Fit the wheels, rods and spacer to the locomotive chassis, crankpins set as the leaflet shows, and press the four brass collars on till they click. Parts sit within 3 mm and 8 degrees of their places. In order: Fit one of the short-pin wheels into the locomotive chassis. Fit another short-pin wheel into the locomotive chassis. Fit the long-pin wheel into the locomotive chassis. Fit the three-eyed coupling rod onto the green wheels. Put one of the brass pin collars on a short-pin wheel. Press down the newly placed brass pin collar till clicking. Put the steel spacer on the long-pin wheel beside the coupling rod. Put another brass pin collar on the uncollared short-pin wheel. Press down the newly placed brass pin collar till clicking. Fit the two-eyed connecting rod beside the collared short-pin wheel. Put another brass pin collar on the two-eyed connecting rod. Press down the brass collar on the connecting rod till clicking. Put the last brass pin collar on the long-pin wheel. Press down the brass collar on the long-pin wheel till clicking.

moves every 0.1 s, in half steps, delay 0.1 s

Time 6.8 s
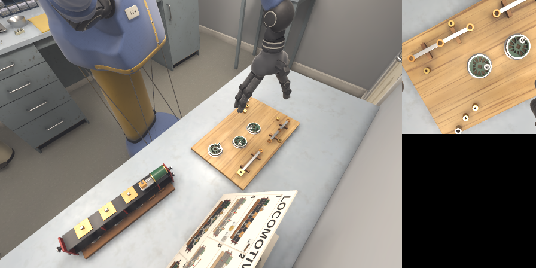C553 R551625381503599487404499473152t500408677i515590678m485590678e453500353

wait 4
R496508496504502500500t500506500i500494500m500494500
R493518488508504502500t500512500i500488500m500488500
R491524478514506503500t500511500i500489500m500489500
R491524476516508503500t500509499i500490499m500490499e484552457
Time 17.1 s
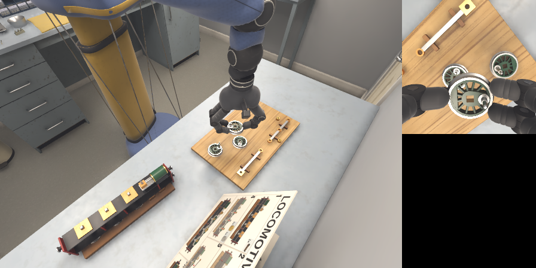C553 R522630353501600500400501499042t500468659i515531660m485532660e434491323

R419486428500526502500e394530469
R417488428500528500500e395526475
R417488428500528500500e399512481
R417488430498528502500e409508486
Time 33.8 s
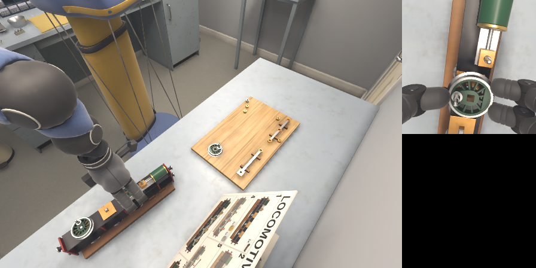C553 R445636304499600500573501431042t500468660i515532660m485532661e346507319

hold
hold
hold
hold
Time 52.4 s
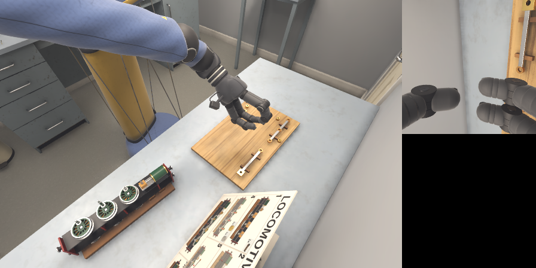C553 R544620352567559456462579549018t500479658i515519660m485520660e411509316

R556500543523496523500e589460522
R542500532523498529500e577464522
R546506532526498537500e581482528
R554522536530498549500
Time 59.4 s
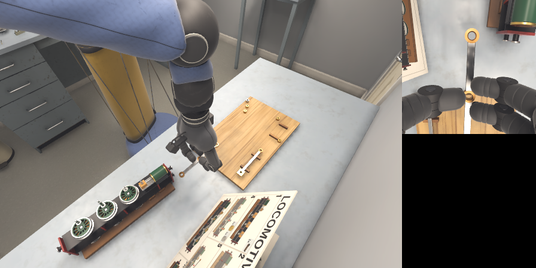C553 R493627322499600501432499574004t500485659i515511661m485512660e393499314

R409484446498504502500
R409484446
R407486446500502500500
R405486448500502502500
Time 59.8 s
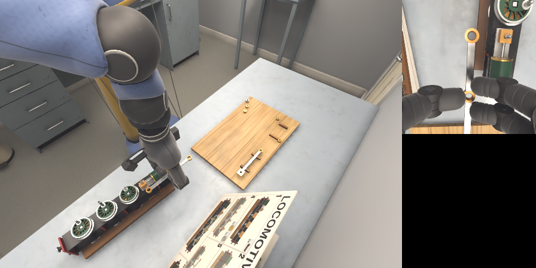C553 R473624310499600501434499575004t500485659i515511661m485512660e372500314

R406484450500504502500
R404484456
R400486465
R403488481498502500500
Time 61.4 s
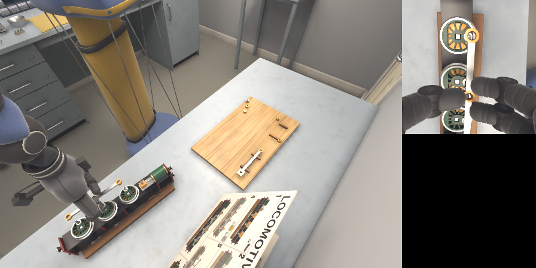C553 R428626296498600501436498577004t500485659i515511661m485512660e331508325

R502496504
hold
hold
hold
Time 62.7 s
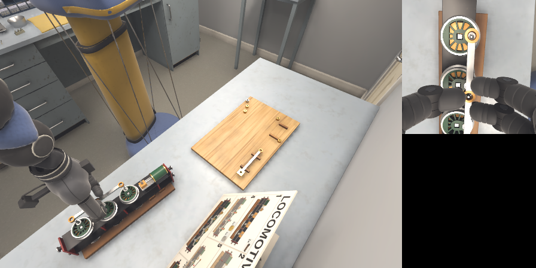C553 R429630295497600500435499576004t500485659i515511661m485512660e332508324

R500506502t500511493m500494497
R498506502
R498506502
R498506504
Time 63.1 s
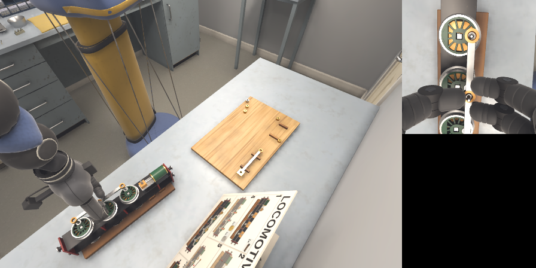C553 R429632295497600500435499576004t500485659i515511661m485512660e333508324

R498506504
R498506502
R498506502
R498504504
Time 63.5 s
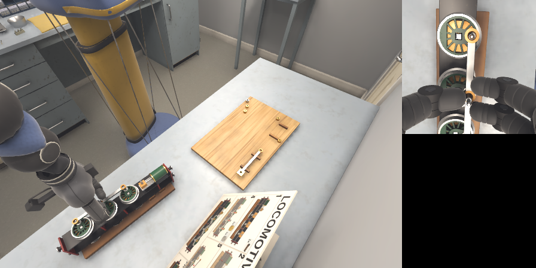C553 R429634295497600500435499576004t500485659i515511661m485512660e334508324

R498504504
R500506502
R498506502
hold
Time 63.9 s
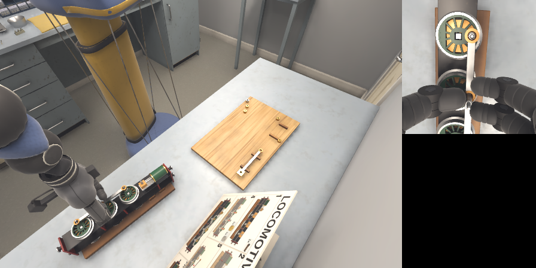C553 R429636295497600500435499576004t500485659i515511661m485512660e334508324

hold
hold
Rt500505497i500495498m500497499
Rt500499500i500499500m500499500
Rt500498500i500502500m500502500
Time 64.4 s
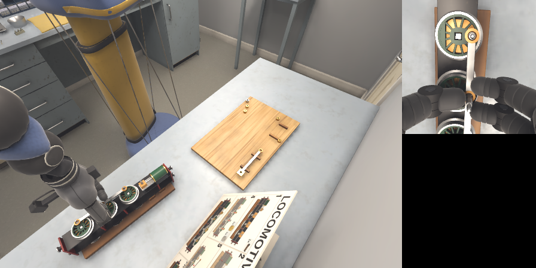C553 R429637295497600500435499576004t500485659i515511661m485512661e335508323

Rt500497500i500503500m500503500
Rt500495500i500507500m500506500
Rt500497499i500507499m500506499
Ri500504499
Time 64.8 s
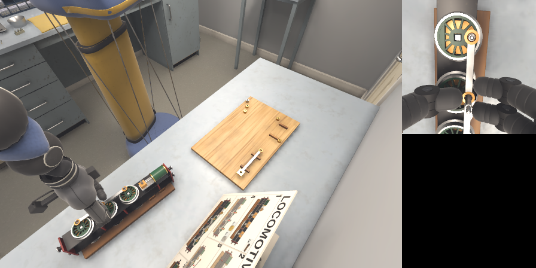C553 R429637295497600500435499576012t500481659i515515661m485515661e334508324

hold
hold
hold
R502488506
R504470510m500499500
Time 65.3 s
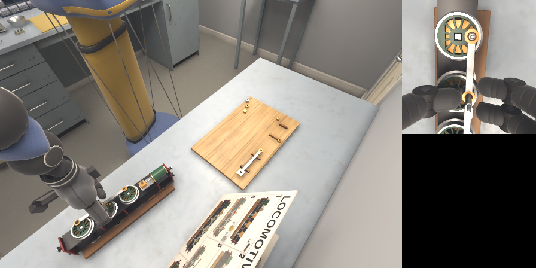C553 R429637295497600500435499576016t500480658i515518660m485519660e334508324

R513452515498500500500
R521442525494500500500
R534444540482498495500t500498500i500503499m500502500
R549454556461498488500
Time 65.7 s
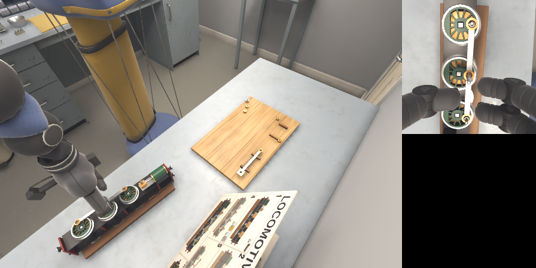C553 R433627299498600496435502576016t500480658i515518660m485518660e333508324

R553468564449496482500i500502500
R555484565445494479500
R555498561445494475500m500501500
R555506559447494472500
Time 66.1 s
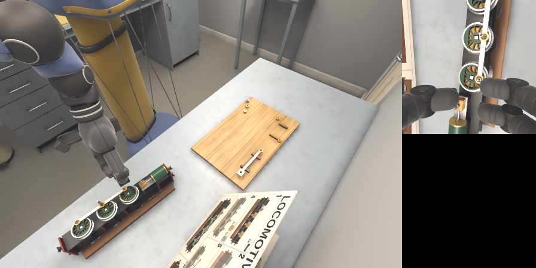C553 R445622310513591461435538566020t500478658i515521660m485520660e332508325

R551508558451492472500
R542506550465492478500
R532504543481494485500
R530502539489494488500
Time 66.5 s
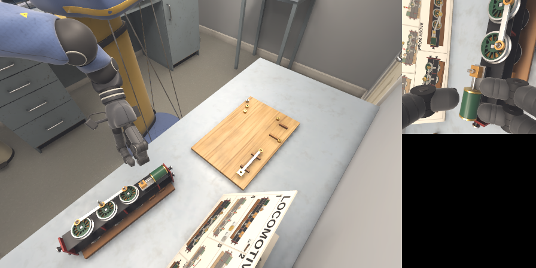C553 R455623320529572437441565547020t500478658i515521660m485521660e341509321

R534502538492492490500e504500498
R536502536492492490500
R554502551494490490500
R576506575500484492500
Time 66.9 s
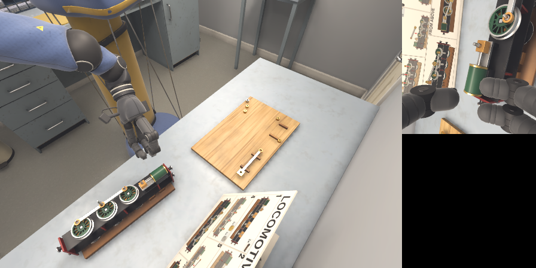C553 R462624327537566434444572541020t500478658i515521660m485521660e345509320

R596506590506480492500
R602506591508480492500
R600506591508480492500e603506485
R598508591506480492500e612506489
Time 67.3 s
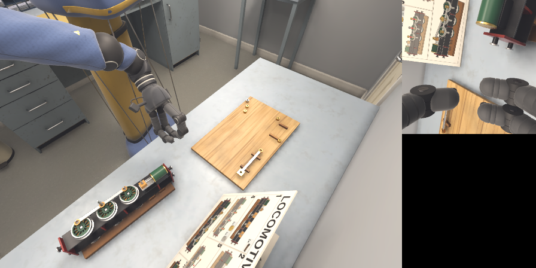C553 R482627345548565442443574536020t500478658i515521660m485521660e365511316

R598506591506478492500e608508495
R598508591508478494500e608510501
R598506591508480492500e610510505
R598508591508480492500e607512509
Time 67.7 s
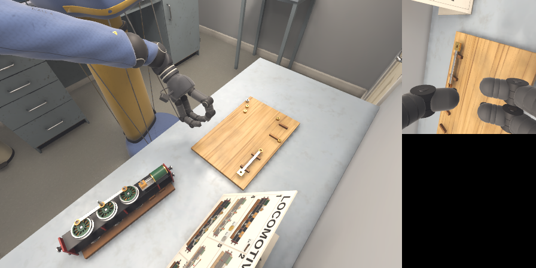C553 R503629364559565452443576531020t500478658i515521660m485521660e390514314

R580508574508484496500e578512508
R548502546508490504500e538512506
R525498525508494508500e518504503
R515498517508496510500e526492505
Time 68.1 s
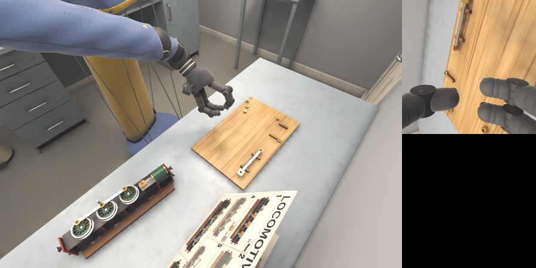C553 R517631378564566462440575530020t500478658i515521660m485521660e409517316

R519498519508498510500e546482508
R521498521506498510500e551482510
R521498519507498512500
R521498519507498512500
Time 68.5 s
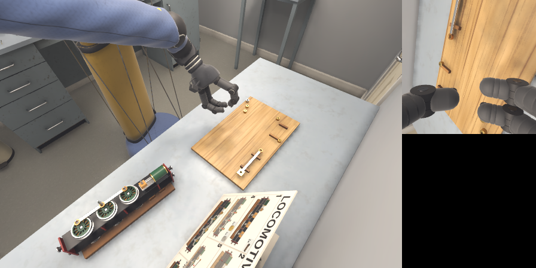C553 R521632381561572467435569532020t500478658i515521660m485521660e417515318

R523500523509498514500
R536504534515496525500e565488519
R550504542522494541500e575504524
R558510547526496551500e592506534
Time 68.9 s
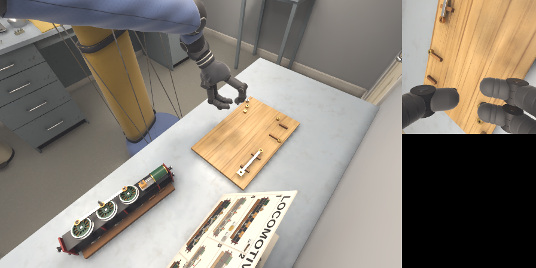C553 R528633387551583476425556536020t500478658i515521660m485521660e429513321

R560522549527496557500
R556530549525496555500e625490560
R546540542520498549500e615498563
R533542528516500537500e587510552
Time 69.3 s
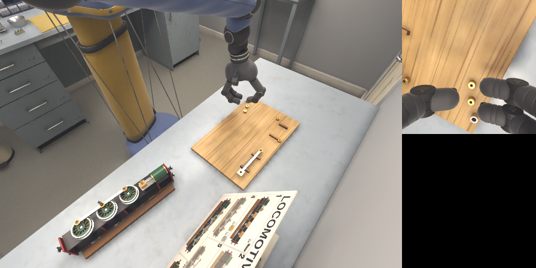C553 R539640396515599494410517540020t500478658i515520660m485521660e451512330

R519540517509500522500
R506528510504500510500
hold
hold
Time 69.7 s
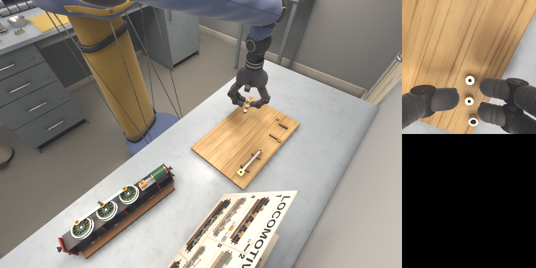C553 R542648399500600500409500541020t500478658i515520660m485521660e464515338

hold
hold
R502514504
R500530504500498502500
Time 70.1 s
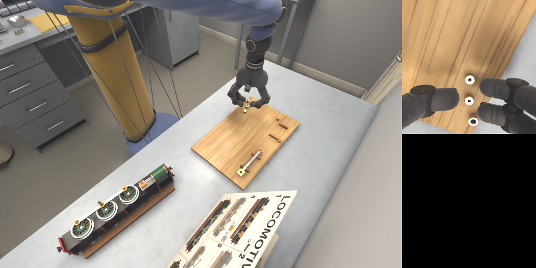C553 R542648400501600500409501541020t500478658i515520660m485521660e465515338

R498536504
R500530502
R498522502
R498512502
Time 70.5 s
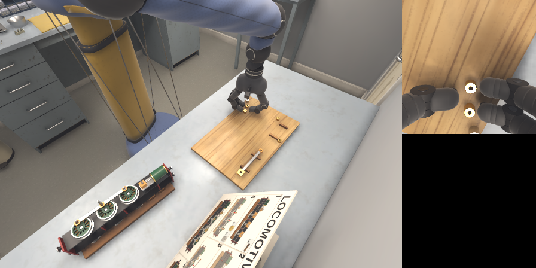C553 R542655400499600500408499540020t500478658i515520660m485521660e466520340

R498504502
hold
Rt500504500i500496500m500496500
Rt500505500i500495500m500495500
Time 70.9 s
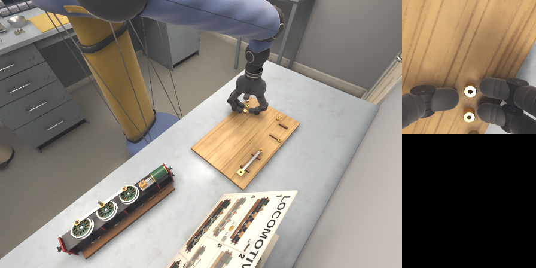C553 R542657400500600500408500540020t500478658i515520660m485521660e466521340

Ri500495500
Rt500503500i500495500m500495500
Rt500503500i500495500m500495500
Rt500503500i500495500m500495500
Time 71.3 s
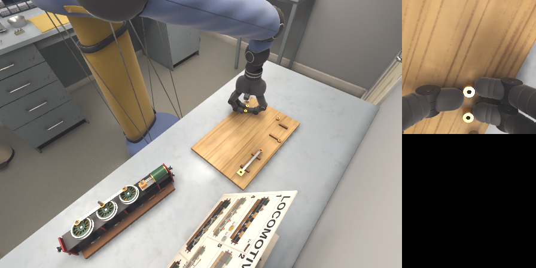C553 R542657400500600500408500540009t500483658i515514660m485515660e466521340

Rt500498500i500501500m500495500
Rt500498500i500501500m500495500
Rt500501500i500499500m500500499
Rt500504499i500497499m500500499
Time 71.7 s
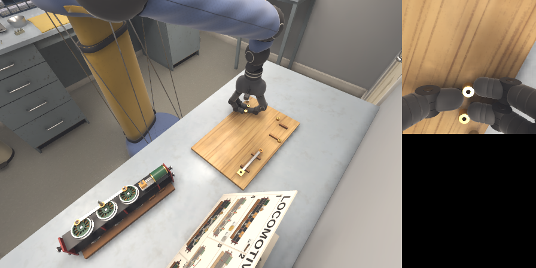C553 R542657400500600500408500540006t500482659i515514660m485509660e466521340

Rt500506497i500495498m500499498
Ri500494498m500497499
Rm500498499
R498492502t500505497i500494497m500498499
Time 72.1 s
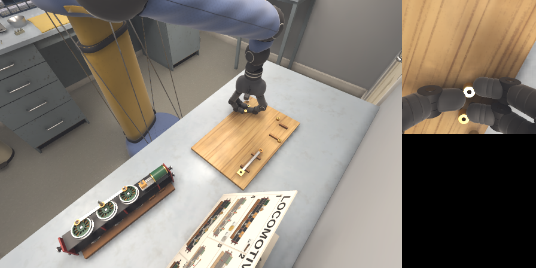C553 R542657400500600500408500540003t500485658i515513660m485508658e466521340

R498484502i500493497
R500478502m500499500
R500476504
R498474504
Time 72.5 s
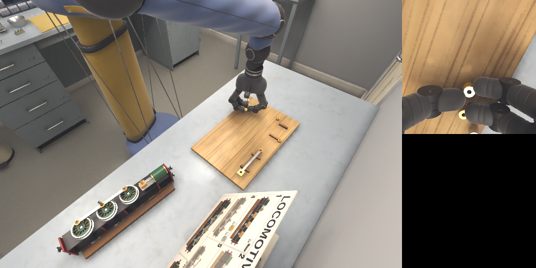C553 R542654400500600500408500540003t500485658i515513660m485507658e466520340

R498476504
R500484504
hold
R498498502
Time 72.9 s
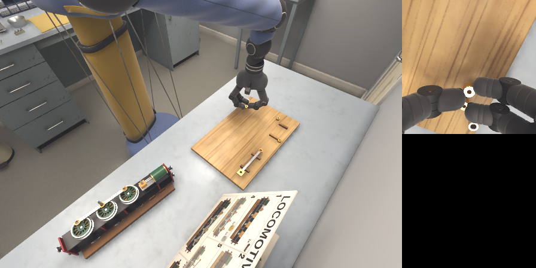C553 R542650400500600500408500540003t500485658i515513660m485506658e465518339

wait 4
R498498504
hold
hold
R498496502
hold
R496488500
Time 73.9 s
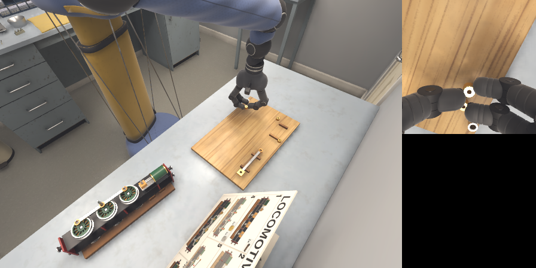C553 R542651400500600500408500540003t500485658i515513661m485506658e465518339

R490474496
R481462487e479472483
R471454477500502500500e467470476
R456454464500504500500e446474464
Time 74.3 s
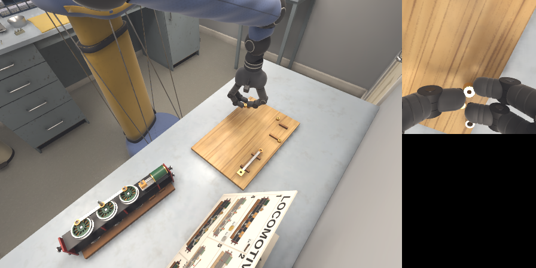C553 R540646398500600500408500540003t500485658i515513661m485506658e463514337

R442458451500504500500
R433466441500506502500
R427474435500508502500
R425480433500510502500
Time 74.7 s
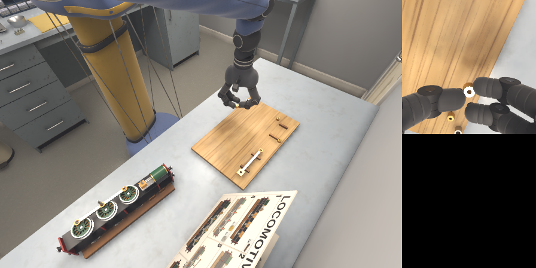C553 R529638388500600500410500543003t500485658i515513661m485506658e449509328

R425484431500510502500
R425484431502512502500e406486466
R423484432502512502500
R423484434500512502500
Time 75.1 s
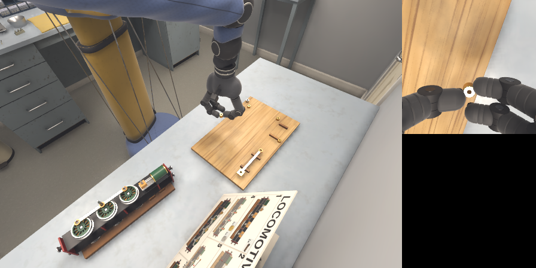C553 R513635373500600501414499550003t500485658i515513660m485506658e428507320

R421486432500512502500
R423484432500512502500
R423484432500514502500e403492485
R425484431500514502500t500505498i500492496
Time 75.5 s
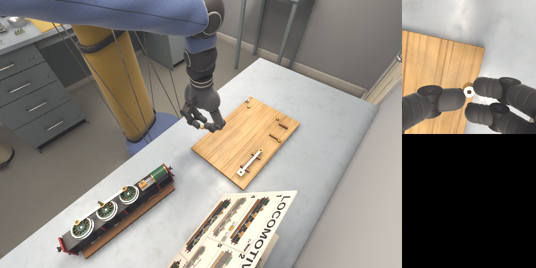C553 R496632357499600502418498558003t500485658i515513660m485506658e405505315

R423484432500512502500
R423484434500512502500
R423484434500512502500
R423484432500512502500
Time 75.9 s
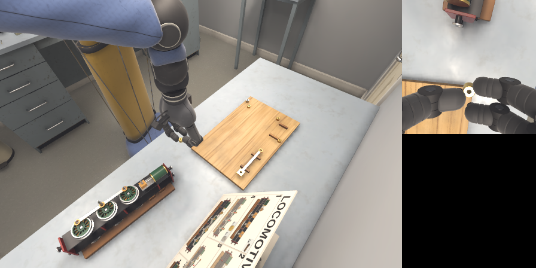C553 R480629342498600502424497565003t500485659i515513661m485506658e383504314

R423484432500510502500
R423486432500510502500
R425486431500510500500
R425490435500508500500
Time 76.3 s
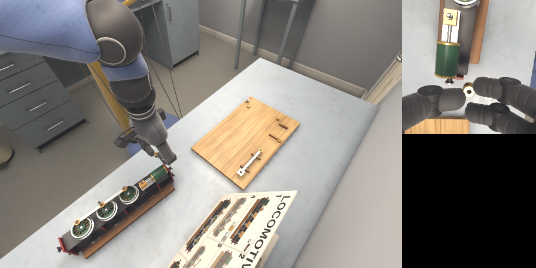C553 R463626327498600503430496571003t500485659i515513661m485506658e363505316

R429496441500506502500
R439504447500504502500
R454512458
R467518470498502500500
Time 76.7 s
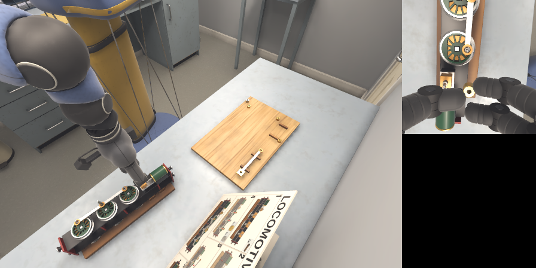C553 R449626314498600504433495574003t500485659i515513661m485506658e348506319

R477520483
R486514493
R494504498
hold
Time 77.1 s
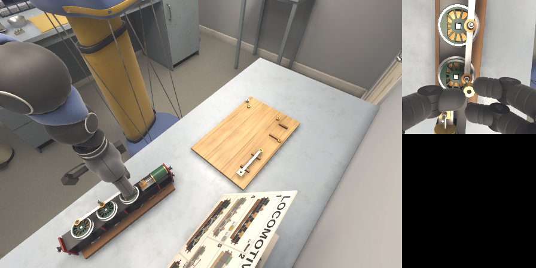C553 R443630309497600504434495575003t500485659i515513661m485506658e344507320

hold
R500496504
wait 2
R500496504
hold
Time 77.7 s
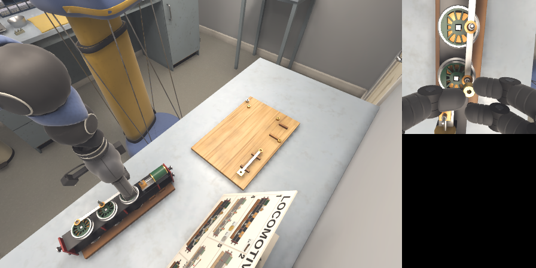C553 R443631308498600504434496575003t500485659i515513661m485506658e344507320

hold
hold
R500502502498500498500
R498506502496500496500
R498508502
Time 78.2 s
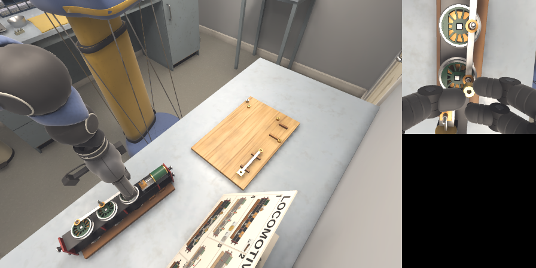C553 R444631308498600503434497575003t500485659i515513661m485506658e344507320

R498508502498500498500
R500506502
R498504502
R498504502
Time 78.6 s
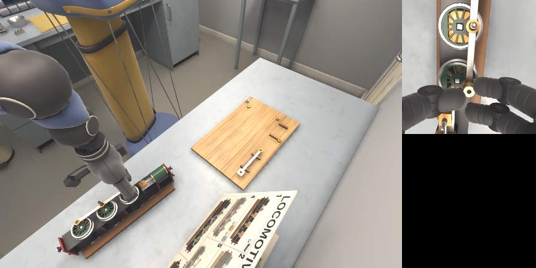C553 R444633308500600502434498575003t500485659i515513661m485506658e344507320

R498504504
R500502504
R500504504
R498506502
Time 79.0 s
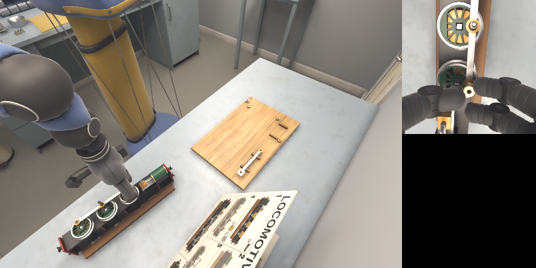C553 R443635308499600502434498575003t500485659i515513661m485506658e344507320

R498504502
hold
hold
hold
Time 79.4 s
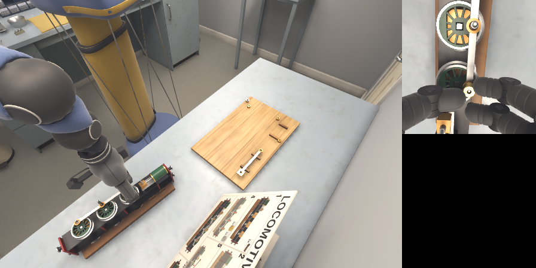C553 R443636308500600502434499575003t500485659i515513661m485506658e344507320

hold
hold
R498498502
R496498502
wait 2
Rt500503499i500494497
Rt500501500i500498499
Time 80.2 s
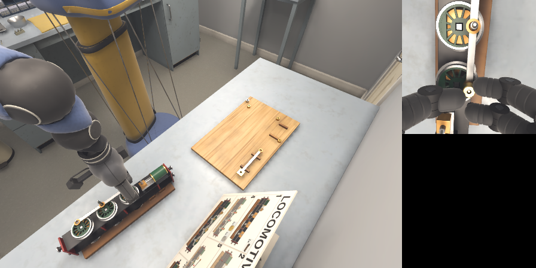C553 R443636308500600502434499575003t500485659i515513660m485506658e344507320

Rt500499500i500501500m500501500
Rt500498500i500502500m500502500
Rt500496500i500504500m500504500
Rt500496500i500505500m500505500
